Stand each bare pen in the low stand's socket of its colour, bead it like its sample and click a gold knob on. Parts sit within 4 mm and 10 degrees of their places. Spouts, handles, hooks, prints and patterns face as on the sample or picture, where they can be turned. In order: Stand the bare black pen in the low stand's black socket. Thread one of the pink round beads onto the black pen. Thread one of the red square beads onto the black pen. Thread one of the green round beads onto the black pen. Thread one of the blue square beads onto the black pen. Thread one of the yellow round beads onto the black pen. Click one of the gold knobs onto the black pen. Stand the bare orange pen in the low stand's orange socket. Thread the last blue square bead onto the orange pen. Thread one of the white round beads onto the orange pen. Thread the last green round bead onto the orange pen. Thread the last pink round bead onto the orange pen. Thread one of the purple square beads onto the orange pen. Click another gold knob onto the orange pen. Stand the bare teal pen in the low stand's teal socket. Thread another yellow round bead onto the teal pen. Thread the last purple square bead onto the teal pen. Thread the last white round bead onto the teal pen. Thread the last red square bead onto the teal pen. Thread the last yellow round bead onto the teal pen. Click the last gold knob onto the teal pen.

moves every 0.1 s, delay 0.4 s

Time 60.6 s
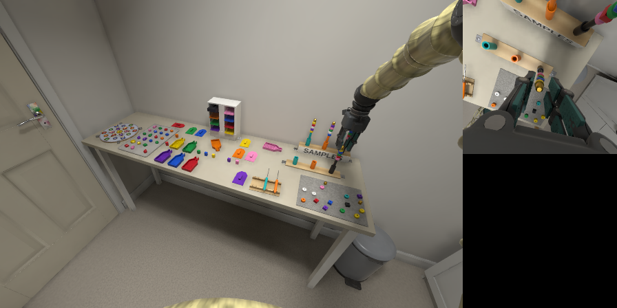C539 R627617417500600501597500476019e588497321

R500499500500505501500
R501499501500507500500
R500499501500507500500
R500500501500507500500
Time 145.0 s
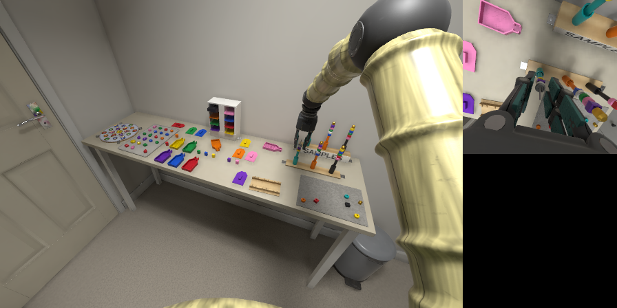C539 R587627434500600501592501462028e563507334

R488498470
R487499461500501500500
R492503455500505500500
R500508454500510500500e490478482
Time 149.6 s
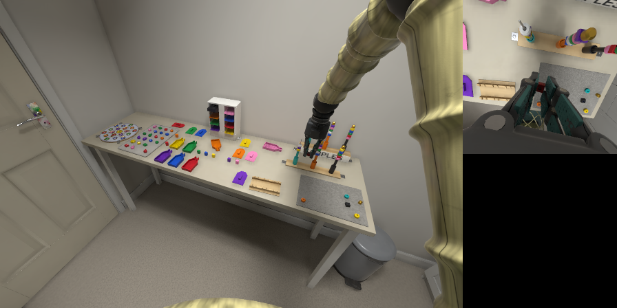C539 R586618414500600501589501455016e560491321

R501504512
R500505504
R500505501500500500500
R500505499
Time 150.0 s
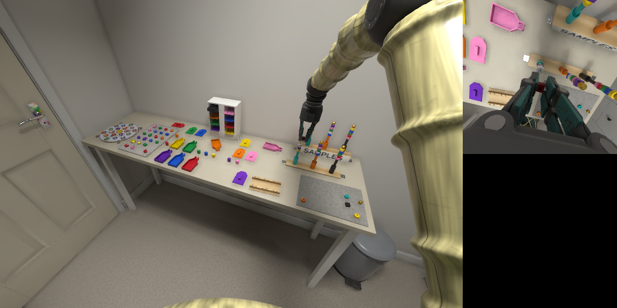C539 R586613432500600501592500462016e562500328

hold
hold
hold
R499511500
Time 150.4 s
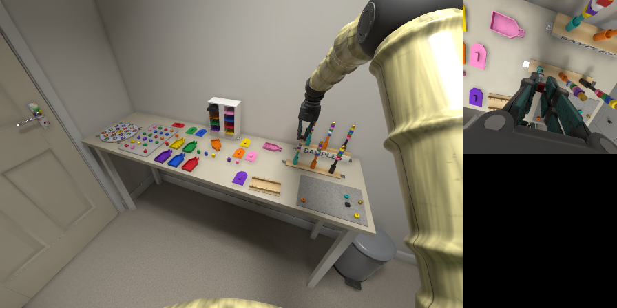C539 R587615435500600501592501462016e563502330

R499521500
R500520500
R500510501500500500512
R500503499
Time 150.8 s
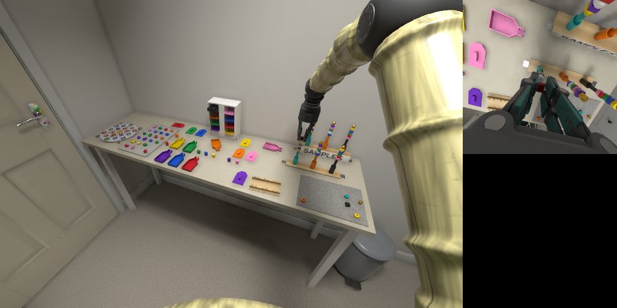C539 R587616434500600501592501462016e563503331

hold
hold
hold
R499500500
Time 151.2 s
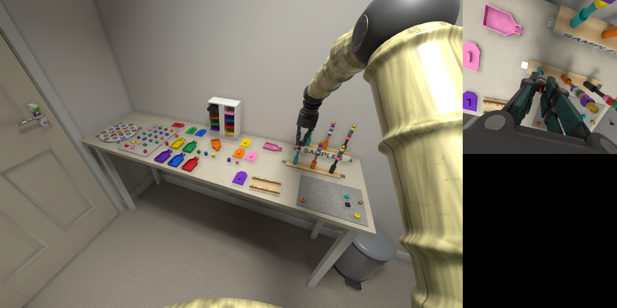C539 R586623434500600501592501462017e563506332

hold
hold
hold
R496499490
R492498479
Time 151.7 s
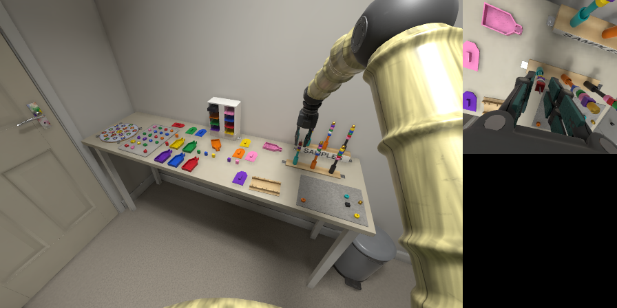C539 R586623434500600501592501462028e563506333

R489497466
R489499457e489470478
R501504453e497473478
R516508454e509478481
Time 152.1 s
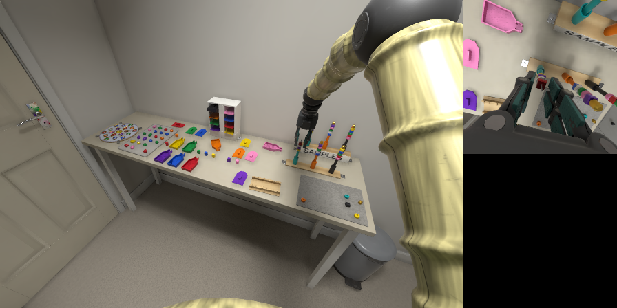C539 R585623430500600501592501462028e562502330

R527512456e518483483
R530513458e521487485
R529513458e522489486
R529512458e522489486
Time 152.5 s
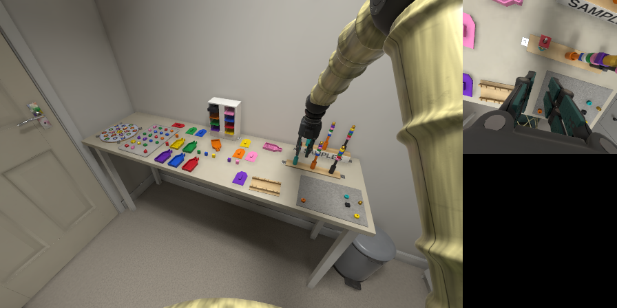C539 R585625411500600501592501462028e561491321

R530513458e523491487
R532513458500500500500e524492487
R531512459e525493487
R530513458
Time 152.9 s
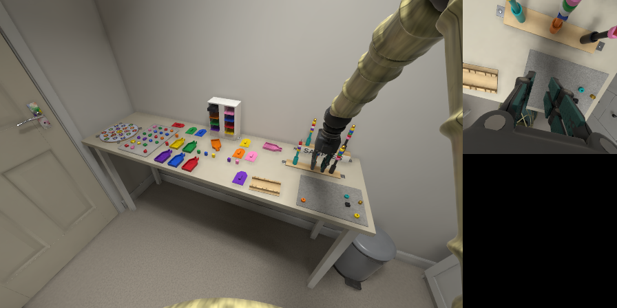C539 R596630395500600501592501462028e568487316

R529514459
R529515460
R527520463
R524524467
